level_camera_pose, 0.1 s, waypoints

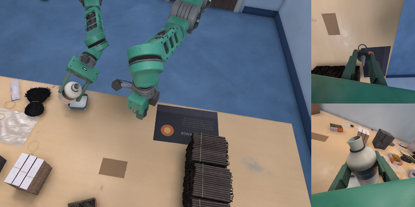R -260 688 486, -32 26 -91, -82 -56 12, 58. L 9 637 393, 0 100 0, 42 0 91, 28. Base. Camera 795, 7 82 56, 100 -8 0
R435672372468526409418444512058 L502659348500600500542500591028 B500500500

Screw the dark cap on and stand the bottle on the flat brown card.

R449669358483525405407464507049 L493647345500600500564500577000 B500501500
